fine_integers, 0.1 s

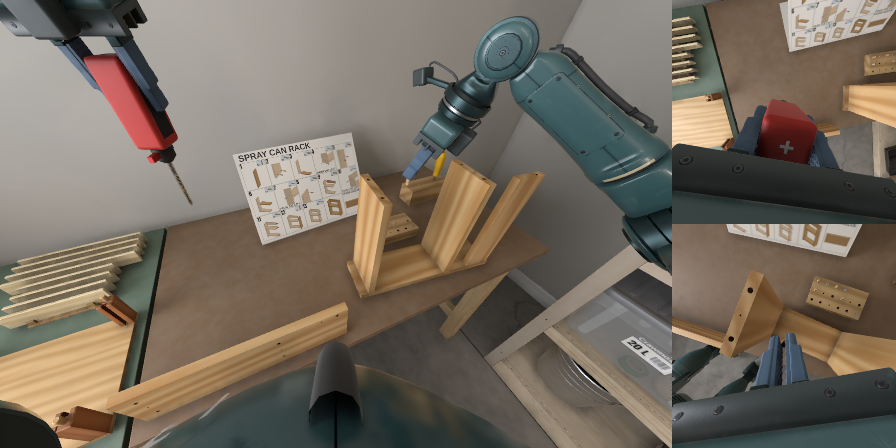R 512 -150 350, 23 30 -93, 80 -61 0, 6. L 444 262 493, 26 0 -97, 1 -100 0, 42. Base. Head 0 42. Camera 113 0 569, 74 0 -67, 0 -100 0
51168,-15006,35028,-26247,-13007,-5136,615,44400,26239,49332,-31122,-129,-4140,4181,0,0,0,-9,7346

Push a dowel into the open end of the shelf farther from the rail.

48573,-13108,37428,-26146,-13172,-5125,0,44369,26224,49444,-31120,-127,-4149,3187,0,-3,0,-6,7346
